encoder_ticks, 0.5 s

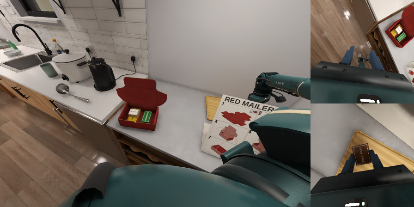R joints 87 86 -115 49 -81 81 -37, 238 -731 961, -27 1 -96, 1 100 0, 44. L joints 149 66 -111 131 -69 90 -117, 343 243 1265, 35 -1 -94, 0 -100 1, 46. Torso joints 499. Base. Head -24 44. Camera 104 -33 1431, 66 -29 -69, -41 -91 0
3037,3024,739,2610,1129,2975,1631,44,3741,2796,785,3541,1265,3076,717,46,499,0,0,2048,1776,2548

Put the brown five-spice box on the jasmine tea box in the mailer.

3086,3021,795,2822,980,3002,1557,42,3742,2795,785,3541,1265,3076,717,46,499,0,0,2048,1776,2548
